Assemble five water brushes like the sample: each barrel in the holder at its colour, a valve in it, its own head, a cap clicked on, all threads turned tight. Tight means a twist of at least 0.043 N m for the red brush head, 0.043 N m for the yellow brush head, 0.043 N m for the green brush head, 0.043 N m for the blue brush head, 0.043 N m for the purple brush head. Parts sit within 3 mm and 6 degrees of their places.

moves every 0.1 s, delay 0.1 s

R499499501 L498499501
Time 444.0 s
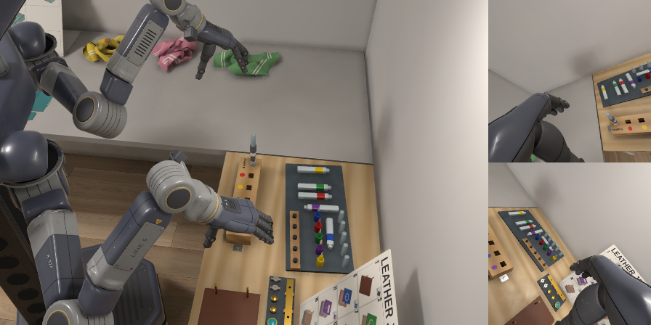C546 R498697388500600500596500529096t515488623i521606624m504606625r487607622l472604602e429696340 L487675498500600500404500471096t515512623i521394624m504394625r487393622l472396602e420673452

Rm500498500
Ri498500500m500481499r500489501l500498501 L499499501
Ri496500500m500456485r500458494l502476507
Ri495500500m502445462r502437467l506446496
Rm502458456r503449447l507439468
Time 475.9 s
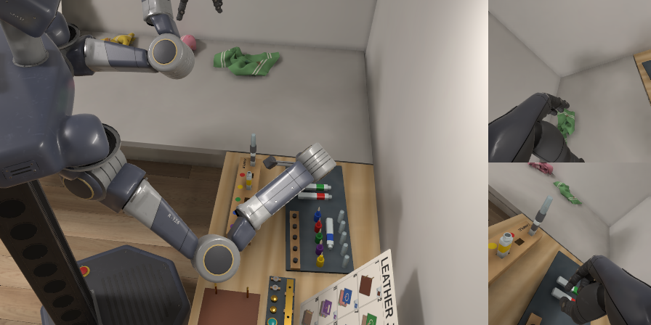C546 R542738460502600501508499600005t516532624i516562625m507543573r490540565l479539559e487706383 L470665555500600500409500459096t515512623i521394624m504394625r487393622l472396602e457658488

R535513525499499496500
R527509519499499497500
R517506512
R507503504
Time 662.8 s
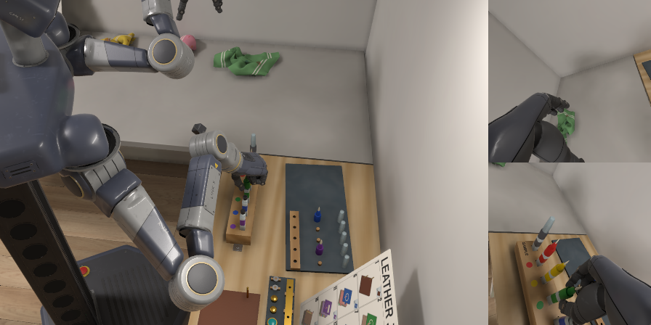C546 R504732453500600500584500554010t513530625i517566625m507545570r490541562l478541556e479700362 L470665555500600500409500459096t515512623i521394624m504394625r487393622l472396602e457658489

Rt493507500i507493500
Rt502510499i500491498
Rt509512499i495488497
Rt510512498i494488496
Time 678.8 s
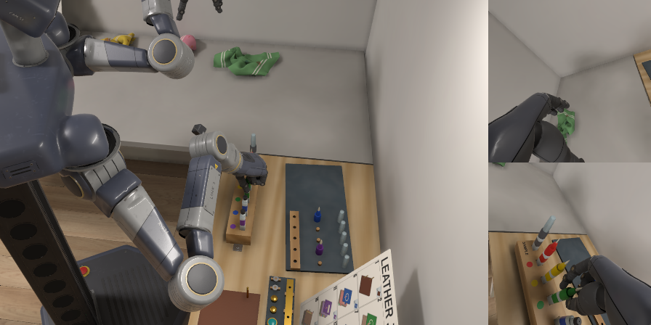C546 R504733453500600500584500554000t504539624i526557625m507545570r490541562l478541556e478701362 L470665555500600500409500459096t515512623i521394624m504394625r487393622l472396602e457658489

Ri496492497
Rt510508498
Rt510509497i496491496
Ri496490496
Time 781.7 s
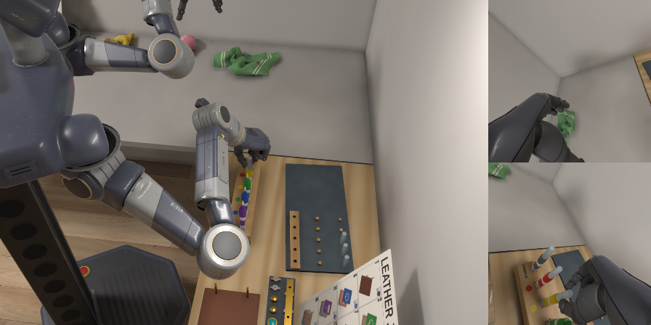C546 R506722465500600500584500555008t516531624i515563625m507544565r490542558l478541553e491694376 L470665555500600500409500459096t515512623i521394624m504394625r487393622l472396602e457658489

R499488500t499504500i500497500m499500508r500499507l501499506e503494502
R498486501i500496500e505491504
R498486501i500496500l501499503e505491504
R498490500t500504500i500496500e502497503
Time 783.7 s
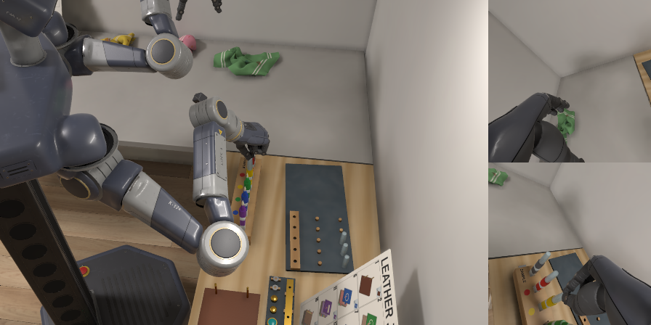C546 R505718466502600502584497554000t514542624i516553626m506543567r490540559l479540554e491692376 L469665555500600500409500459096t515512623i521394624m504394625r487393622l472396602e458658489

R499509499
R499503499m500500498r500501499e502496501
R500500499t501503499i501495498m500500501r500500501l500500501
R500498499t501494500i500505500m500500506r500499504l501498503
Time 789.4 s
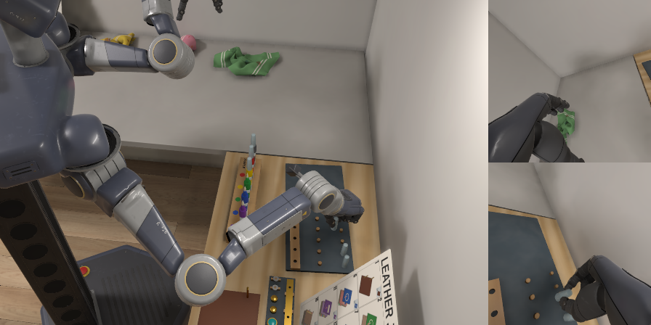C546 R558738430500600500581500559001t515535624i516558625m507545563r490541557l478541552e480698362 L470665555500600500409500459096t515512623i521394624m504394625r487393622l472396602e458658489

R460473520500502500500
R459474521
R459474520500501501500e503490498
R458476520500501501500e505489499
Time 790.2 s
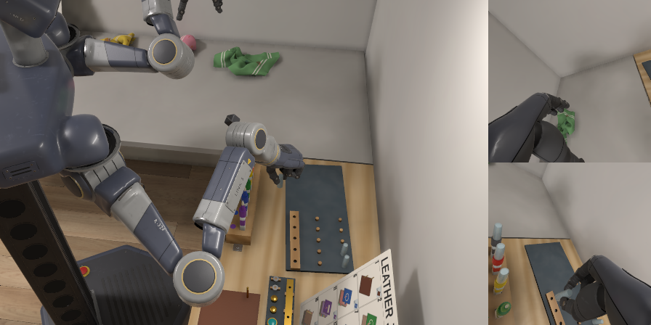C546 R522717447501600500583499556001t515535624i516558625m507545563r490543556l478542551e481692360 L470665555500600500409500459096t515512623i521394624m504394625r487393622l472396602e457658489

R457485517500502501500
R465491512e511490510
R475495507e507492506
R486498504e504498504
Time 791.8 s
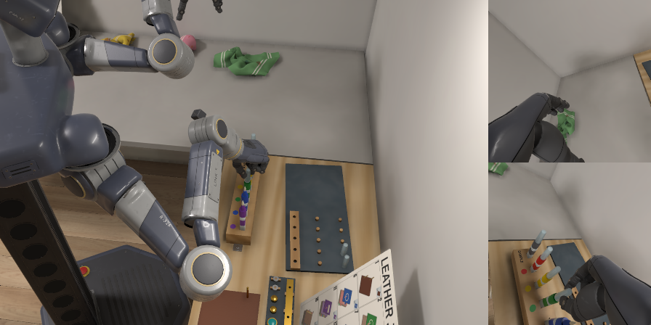C546 R505721454500600500584500554001t516535624i516559626m507545563r490543556l478542551e483694364 L470665555500600500409500459096t515512623i521394624m504394625r487393622l472396602e457658488

Rt501500500i500501500
Rt501498500i500503500
Rt501497500i500503500
Rt500496500i499504500
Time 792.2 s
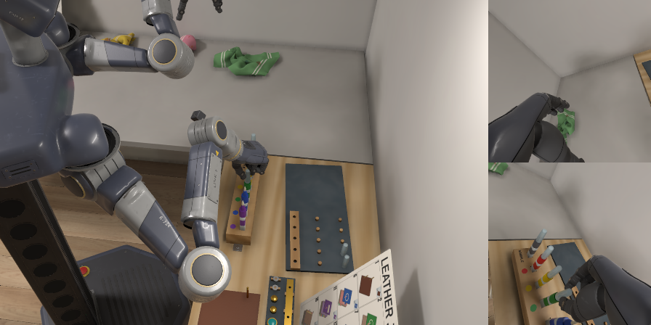C546 R504722454500600500584500554004t517533624i516561626m507545563r490543556l478542551e483694364 L470665555500600500409500459096t515512623i521394624m504394625r487393622l472396602e457658488

Rm500500502r500499501l500499501
Rt499498500m500499505r500499502l500500503
Rt499499500m500499504r500498506l500499504
R499494501m499499507r500499504l501498506
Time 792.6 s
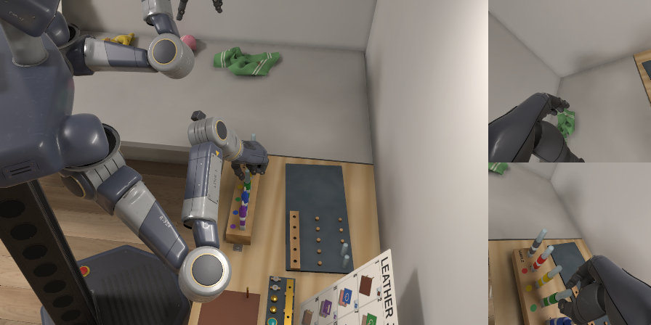C546 R504722454500600500584500554009t516530624i515565626m507544566r490542557l478542553e483694364 L470665555500600500409500459096t515512623i521394624m504394625r487393622l472396602e457658488

R499488501t499504500i501494500m499500507r500499508l501497506
R498485501i501493500e507489503
R498485501t499504500i500493499
R499490501t500504500i501493499
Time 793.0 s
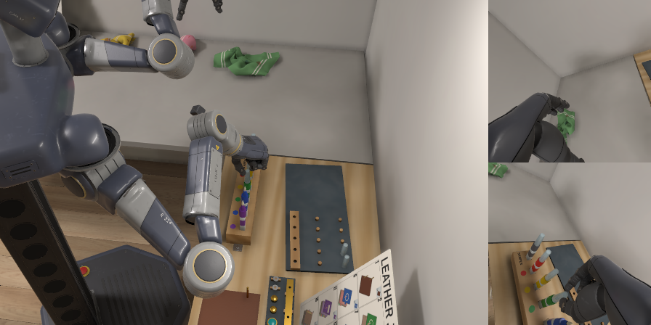C546 R504717454500600500584500554003t515533624i516559626m506543574r490540566l479539559e485692364 L470665555500600500409500459096t515512623i521394624m504394625r487393622l472396602e457658488

Rt500504500i501494500
Rt500504500
R498500500t500504500i500496500
R498502500t500504500
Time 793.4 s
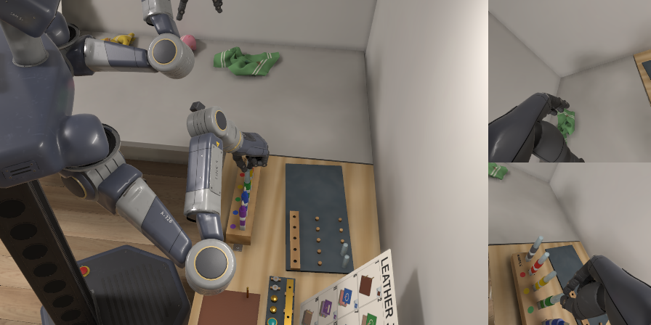C546 R504716454500600500584500554000t515538624i517553626m506544574r490540566l479539559e486690365 L470665555500600500409500459096t515512623i521394624m504394625r487393622l472396602e457658489

R499505500t500504500
R499506500t500501499i501497499
R498507500t500506498i501493498m500500499r500500499l500501499
R498509500t501510497i502490497m500500497r500500497l501500497
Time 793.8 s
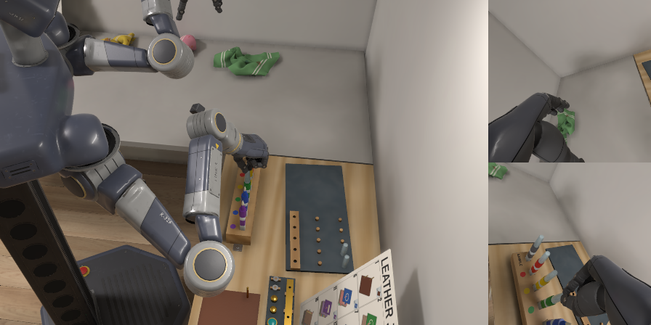C546 R504717454500600501584499554000t515539624i517551626m506544574r490540566l479539559e485691365 L470665555500600500409500459096t515512623i521394624m504394625r487393622l472396602e457658489

R498512499
R498514499t501510497m500500497r500500497l501501497
R498516498t500506499i500497499m501500497r500500497l500500498
R498516499
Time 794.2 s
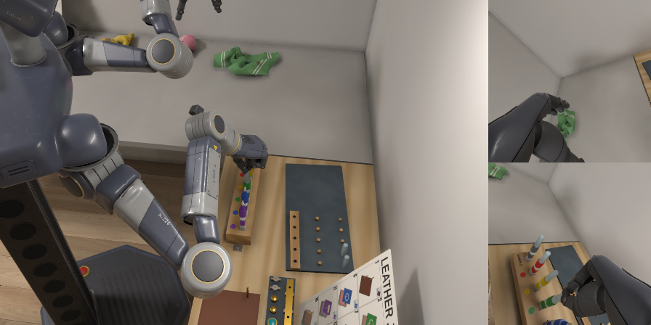C546 R504718454501600501584498554000t515540624i518550625m506544571r490540563l479539556e484692364 L469665555500600500409500459096t515512623i521394624m504394625r487393622l472396602e458658489

R498516499
Rm500500501r500501501l500501501
R498516498498500502500
Rt501505499m499500503r500500502l500500502
hold
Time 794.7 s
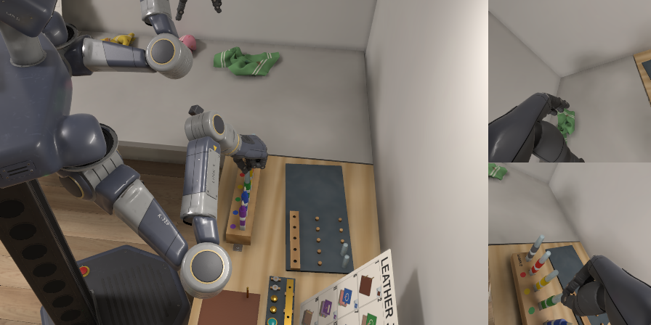C546 R504718454502600501584498554000t515540625i517551625m506544571r490541563l479540557e484693364 L469665555500600500409500459096t515512623i521394624m504394625r487393622l472396602e458658489

R498514499
R499508499
R500502499t501504499i501497499r500500501l500500501
R500500500t501500499i500501500m500500501
R500499499t500494500i499509501m500500502r500500502l500500502
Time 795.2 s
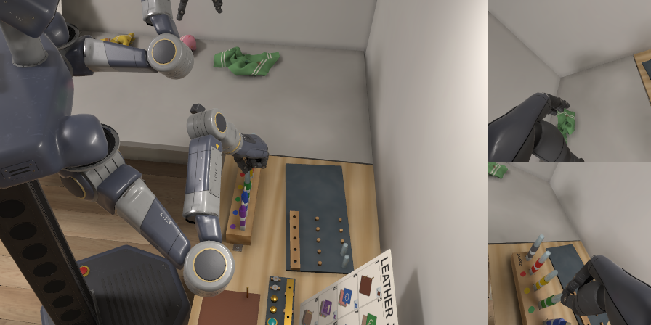C546 R504717454500600500584500554000t515539625i517550625m506544572r490540564l478539558e485692365 L470665555500600500409500459096t515512623i521394624m504394625r487393622l472396602e458658489

R504496496t500491499i497517501m500500502e499494496
R512495491t500492500i498514500r500500502
R526501484500499500500i499510498
R537509478i500503499
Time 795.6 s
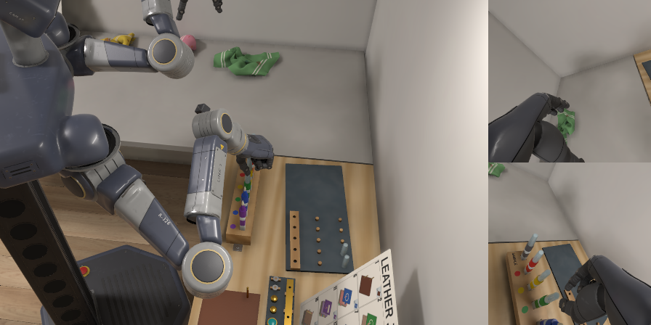C546 R509716451500600500584500555007t515531624i515562626m506544574r490540566l478539559e484690363 L470665555500600500409500459096t515512623i521394624m504394625r487393622l472396602e457658489

R542514475500498500500t500499500
R541516475e485506487
R541516475500499499500e489504491
R541516475500499499500e492505495
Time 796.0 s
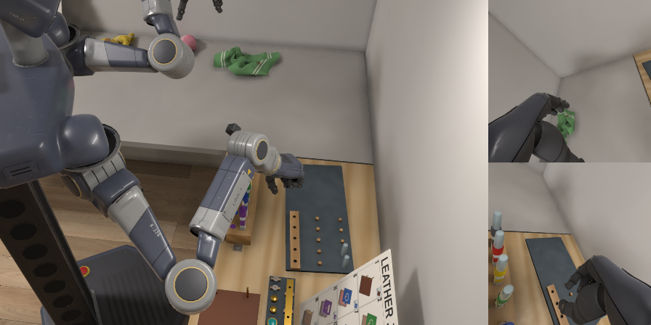C546 R527722440499600500583501556009t515530625i515564625m506544574r490540566l478539559e477694357 L470665555500600500409500459096t515512623i521394624m504394625r487393622l472396602e457658489

R541517475500498499500e496505499
R541517476e499504501
R541517476500499499500e503503504
R540517476500499499500e506503507
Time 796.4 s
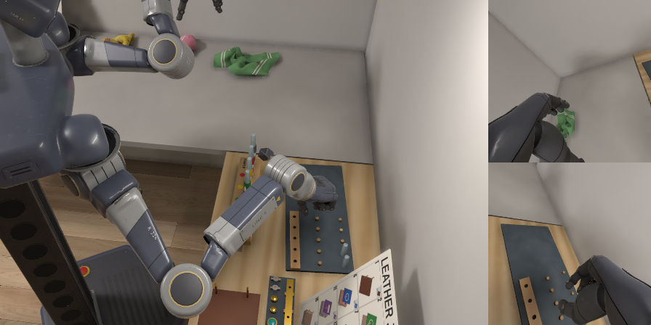C546 R546730429499600500581501558009t515530625i515564625m506544574r490540566l478539559e475695356 L470665555500600500409500459096t515512623i521394624m504394625r487393622l472396602e457658489

R540517476500498499500e508502509
R538516477e510501511
R529513482
R518508488
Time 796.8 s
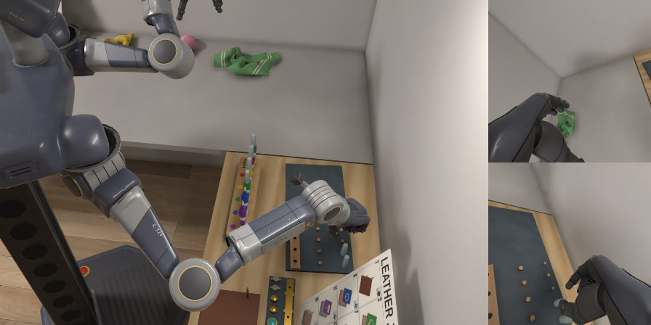C546 R563738419499600500580501560009t515530625i515564625m506544574r490540566l478539559e478696359 L470665555500600500409500459096t515512623i521394624m504394625r487393622l472396602e457658489

R508503495
hold
hold
R499499500
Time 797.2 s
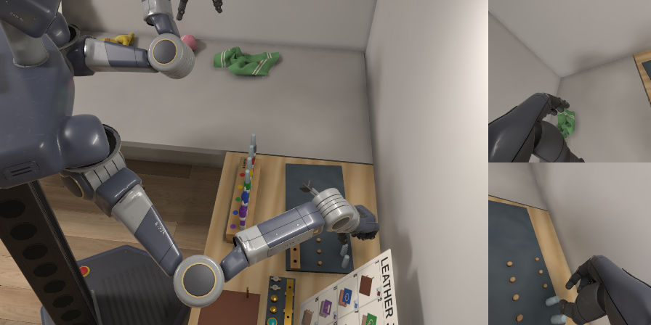C546 R567739417500600500580500560009t515530625i515564625m506544574r490540566l478539559e480696361 L470665555500600500409500459096t515512623i521394624m504394625r487393622l472396602e457658489

hold
hold
hold
R497507500
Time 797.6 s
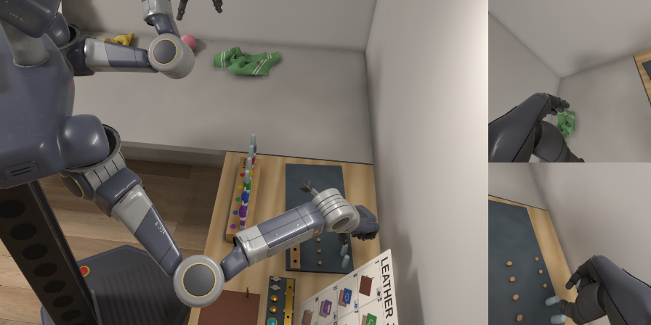C546 R567740417500600500580500560009t515530625i515564625m506544574r490540566l478539559e480696361 L470665555500600500409500459096t515512623i521394624m504394625r487393622l472396602e457658489

R496515500
R496519500
R498518500
R499515500
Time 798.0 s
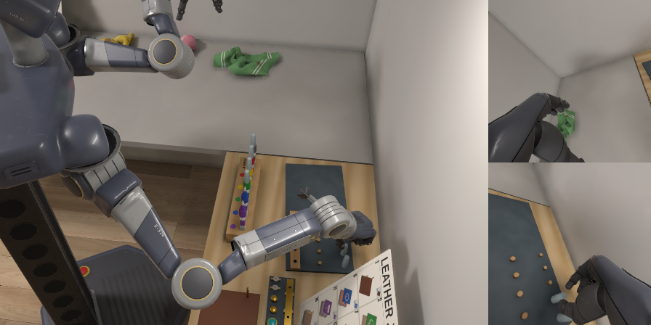C546 R566746417500600500580500560009t515530625i515564625m506544574r490540566l478539559e479699361 L470665555500600500409500459096t515512623i521394624m504394625r487393622l472396602e457658489

R499509501
R498504501
hold
R499499500
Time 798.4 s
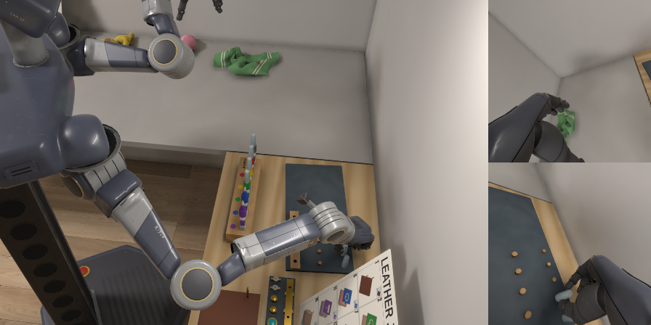C546 R566750417500600500580500560009t515530625i515564625m506544574r490540566l478539559e478702362 L470665555500600500409500459096t515512623i521394624m504394625r487393622l472396602e457658489

Rt500505500i500496500
Rt500506500
Ri500495500
Rt500505500i501495500
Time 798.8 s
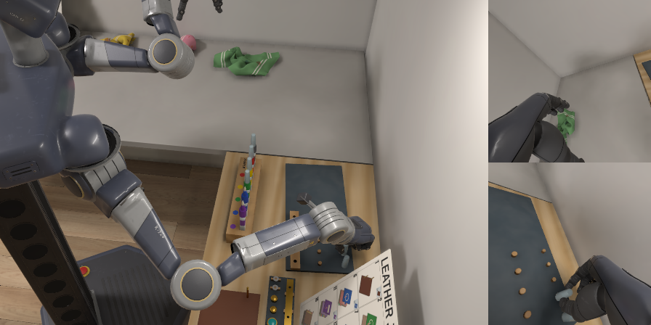C546 R566750417500600500580500560003t515534625i516561625m506544574r490540566l478539559e478702362 L470665555500600500409500459096t515512623i521394624m504394625r487393622l472396602e457658489

Rt500501500i500498500
Rt500505498i500496498r500500499
Rt501510497i501492497m500500497r500500497l501500498
Rt501512496i502489496
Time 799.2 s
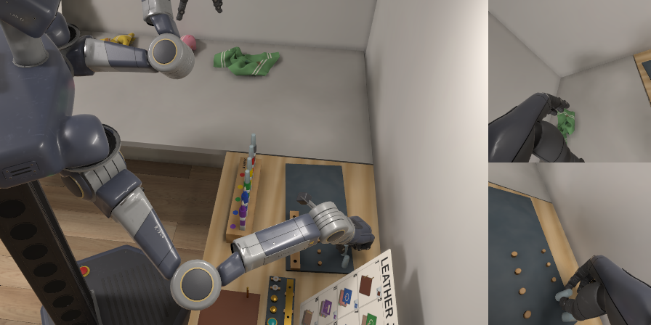C546 R566750417500600500580500560002t515535625i516560625m506544574r490540566l478539559e478702362 L470665555500600500409500459096t515512623i521394624m504394625r487393622l472396602e457658489

Rm500500497r500500497l501501497
Rt501512496m500500497r500500497
Rt501511496m500500497l500500498
Rm500500497r499500497l500500498
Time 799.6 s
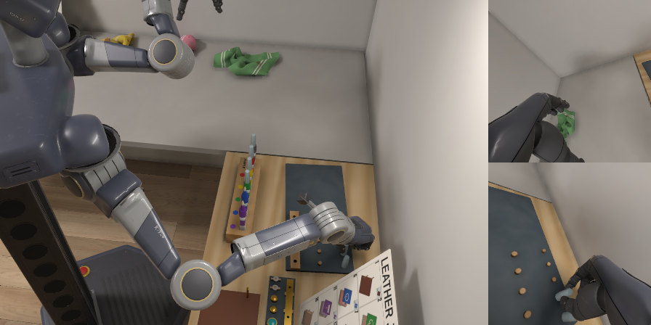C546 R566750417500600500580500560000t515536624i516559625m506544570r491540562l479540556e478702362 L470665555500600500409500459096t515512623i521394624m504394625r487393622l472396602e457658489

hold
R499498500m500500497r500500497l500501498
R499493500e503494499
R497487501m500500497r500501497l500501498e503491497
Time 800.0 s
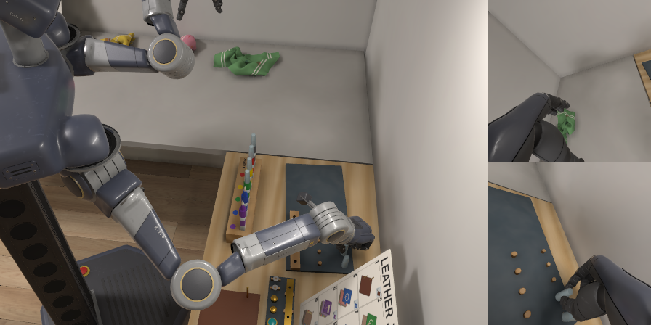C546 R566750417500600500580500560001t515536624i516559625m506544567r490540559l479540554e478702362 L470665555500600500409500459096t515512623i521394624m504394625r487393622l472396602e457658489

R491481504
R483476508t502511497m500500497l500501498
R473472513
R465470516500501501500m500501498r500502499
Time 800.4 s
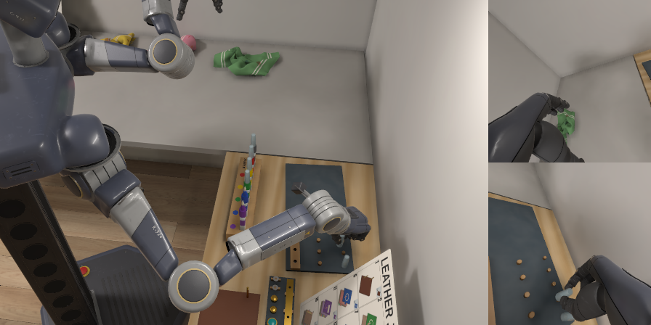C546 R561741419500600500580500560001t515536624i516559625m506544564r490541557l478542552e477699360 L470665555500600500409500459096t515512623i521394624m504394625r487393622l472396602e458658489

R460471518500502501500
R459473518e493492489
R459474518500501500500e495491491
R458475518e498491494
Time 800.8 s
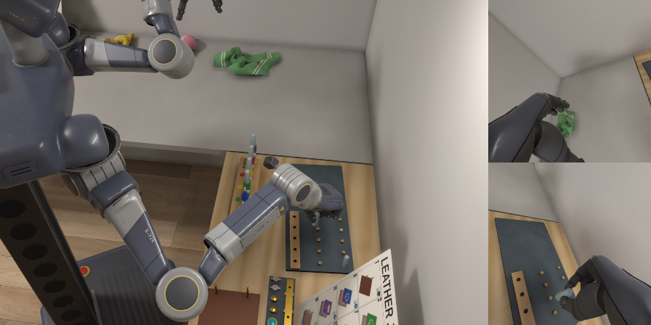C546 R544729427500600500581500558001t515536624i516559625m506545562r490543556l478542551e473696354 L470665555500600500409500459096t515512623i521394624m504394625r487393622l472396602e457658489

R458476518500501501500
R457477519500502501500
R456477518
R455479518500501500500
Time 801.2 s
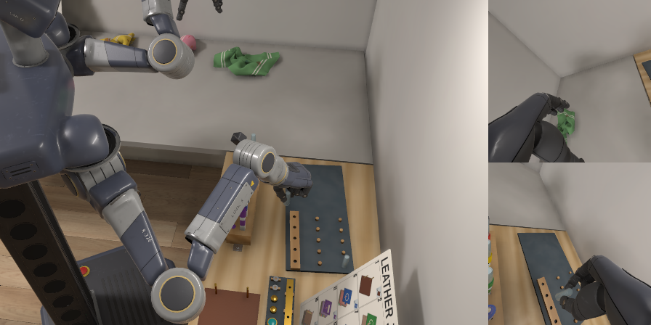C546 R526719434500600500583500556001t515536624i516559625m506545562r490543556l478542551e472693352 L470665555500600500409500459096t515512623i521394624m504394625r487393622l472396602e457658489

R455482517e509488504
R456485515500501501500e511488505
R464491511500501501500e509492506
R475495508
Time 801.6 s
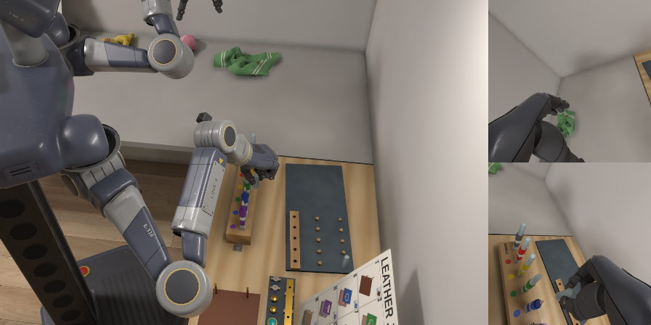C546 R507712441500600500584500555001t515536624i516559625m506545562r490543556l478542551e476689353 L470665555500600500409500459096t515512623i521394624m504394625r487393622l472396602e457658489

R487498504
hold
hold
hold
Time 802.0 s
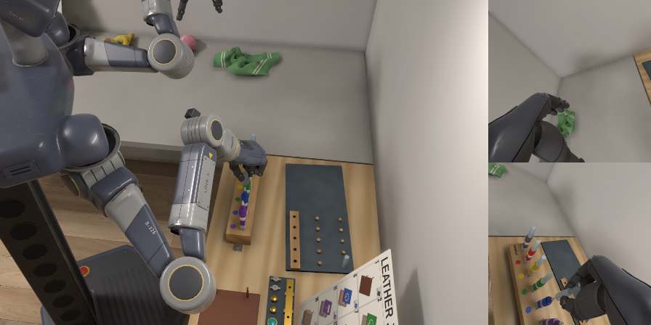C546 R503711442500600500584500555001t515536624i516559625m506545562r490543556l478542551e477688354 L470665555500600500409500459096t515512623i521394624m504394625r487393622l472396602e457658488

R498504500
R497510500t501510497i501490497
R497514501t501509497i501491497
R498516500
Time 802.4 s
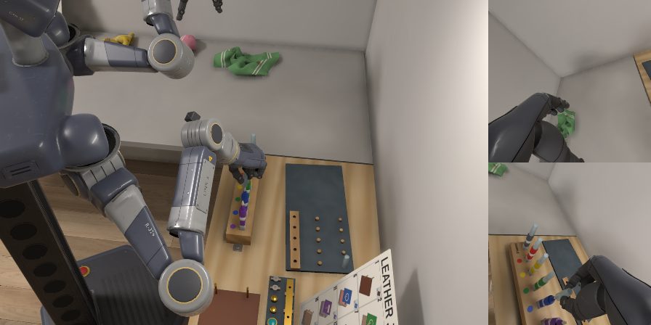C546 R502714442500600500584500555001t515536624i516559625m506545562r490543556l478542551e476689354 L470665555500600500409500459096t515512623i521394624m504394625r487393622l472396602e457658488

R498515500
R498512500
R499509501
R499507501t501506498i501494498
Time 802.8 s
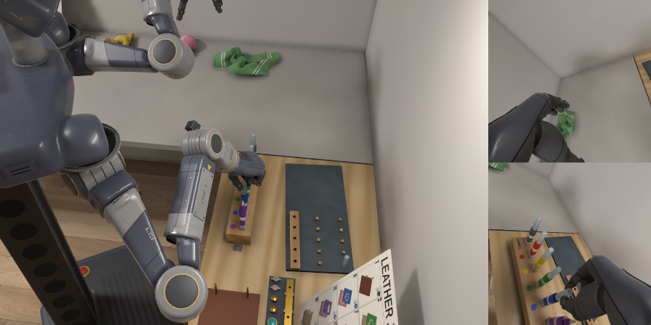C546 R502721442500600500584500555001t515536624i516559625m506545562r490543556l478542551e473694353 L470665555500600500409500459096t515512623i521394624m504394625r487393622l472396602e457658489

R499504500t500502499i500498499
Rt500499500i500501500
Rt500498500i500502500
Rt500497500i499503500
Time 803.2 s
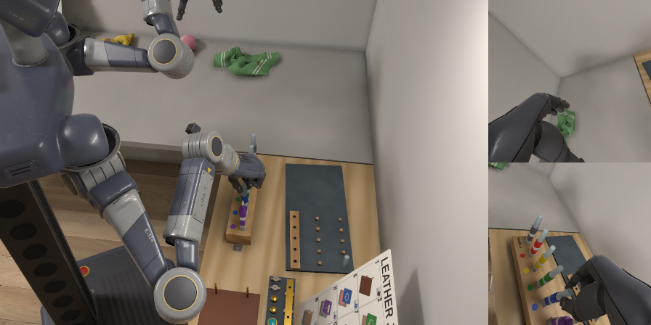C546 R502722442500600500584500555003t515534624i516561625m506545562r490543556l478542551e472695353 L470665555500600500409500459096t515512623i521394624m504394625r487393622l472396602e457658489

Rt500497500i499503500
Rt500496500m500500501r500500501l500500501
Ri500501500m500499505r500500503l500498504
R499498500m500497506r500499504l500499503
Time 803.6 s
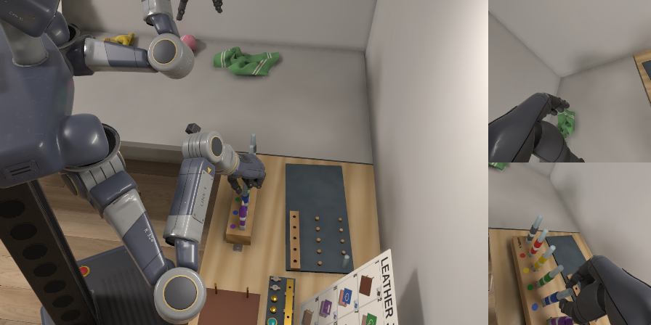C546 R502722442500600500584500555009t515531624i515564625m506545563r490543557l478542551e472695353 L470665555500600500409500459096t515512623i521394624m504394625r487393622l472396602e457658488

R499494501m500499505r500498507l501498505e505493501
R499489501t500504500i500496500m500500508r500498507l501499506
R500485501t500505500
R500485502i500495500
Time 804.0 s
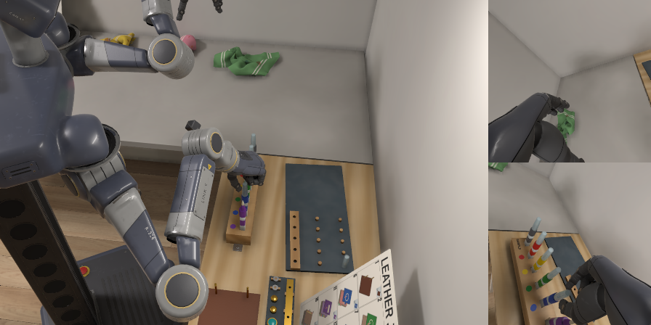C546 R502719442500600500584500555006t515531624i515563625m506543571r490540564l479539558e474693353 L470665555500600500409500459096t515512623i521394624m504394625r487393622l472396602e457658489

R500491502t500504500i501495500
Rt500504500i501495500
Rt500504500i501495500
Rt500504500i500495500
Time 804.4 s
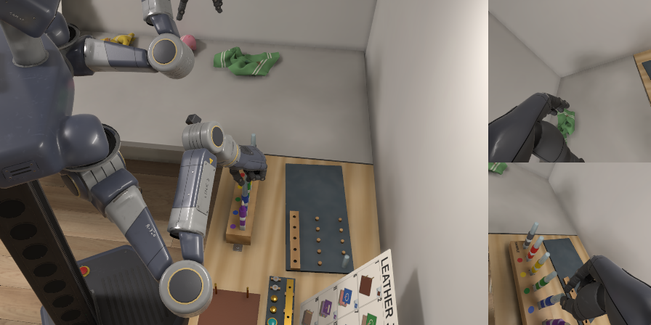C546 R503716443500600500584500555000t515537624i516557626m506544574r490540566l479539560e476691354 L470665555500600500409500459096t515512623i521394624m504394625r487393622l472396602e458658489

R498502500t500504500i500495500
R498505500t500504500
R498506500t500501499
R498506500t500506498i501493498m500500499r500500499l500500499
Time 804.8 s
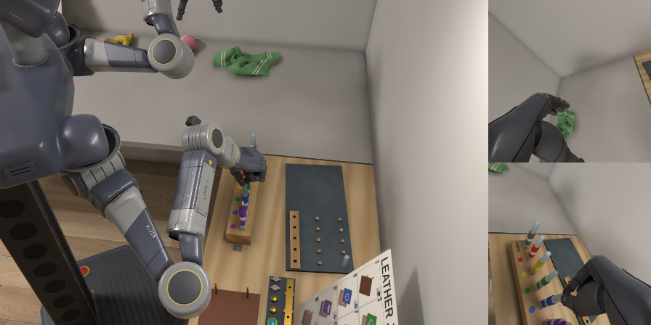C546 R503717443500600500584500555000t515540625i516553626m506544574r490540566l479539560e475692354 L470665555500600500409500459096t515512623i521394624m504394625r487393622l472396602e457658489

R498509500t501510497i502489496m500500497r500500497l500500497
R498511499l501500497
R498513499m500500497r500500497
R498515499m500500497r500500497l501501498
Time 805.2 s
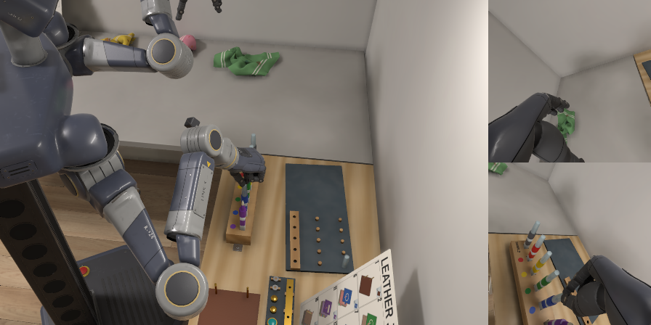C546 R502718443501600501584499555000t515541624i517551626m506544571r490540563l479539557e474693354 L469665555500600500409500459096t515512623i521394624m504394625r487393622l472396602e457658489

hold
R499516498m500500497r500500497l500500498
Rm500500497r500500497l500500498
hold
R498514498m500500497r500501497l500501498
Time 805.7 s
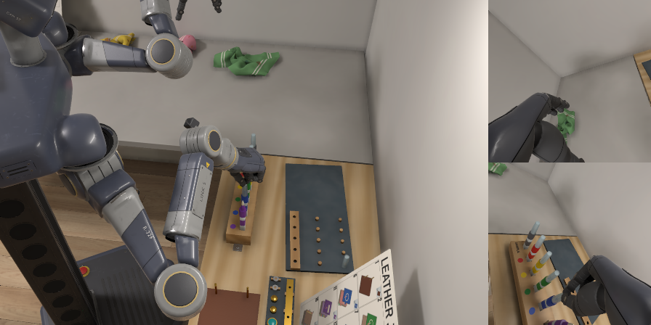C546 R502718443502600501584498555000t515541624i517552626m506544567r491540559l479540554e474693354 L469665555500600500409500459096t515512623i521394624m504394625r487393622l472396602e458658489

R499508499
R500502499m500500498l500500498
R501500499t501504498i501496498m500500501r499500502l501499501
R500498499t500495500i499505500m500500506r500499504l500499502
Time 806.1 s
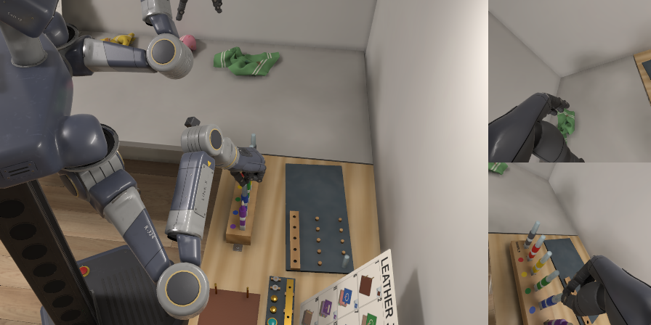C546 R502717443501600500584499555000t515541624i517551626m506544565r491541557l479541552e475693354 L469665555500600500409500459096t515512623i521394624m504394625r487393622l472396602e458658489

R503496497t500489500i498512500m500500509r500499508l500499506e499494497
R511495493i498512500m500498505
R525501485m500499503
R537508480500499500500t500497500m500500502r500500502l500500502
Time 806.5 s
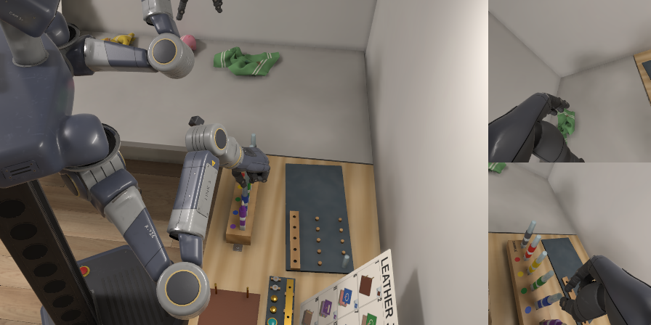C546 R505716441500600500584500555004t515532624i515561625m506543572r490540564l479539557e474691353 L470665555500600500409500459096t515512623i521394624m504394625r487393622l472396602e457658489

R542513477
R542516476500499500500e489506494
R542516477500498499500e493505496
R542516477e498504500
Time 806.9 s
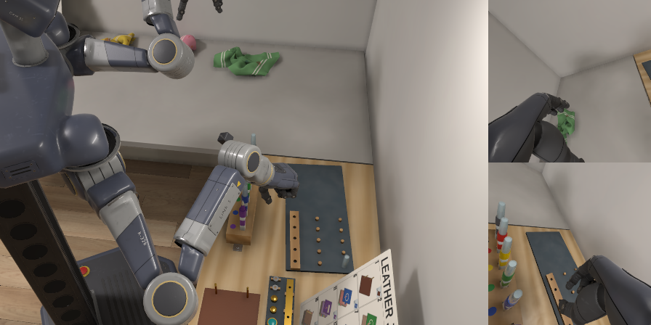C546 R523721432499600500583501556009t515530624i515564625m506543574r490540566l478539559e469694350 L470665555500600500409500459096t515512623i521394624m504394625r487393622l472396602e457658489

R542517477500499499500
R541517478
R541517478500498499500
R541517477500498499500
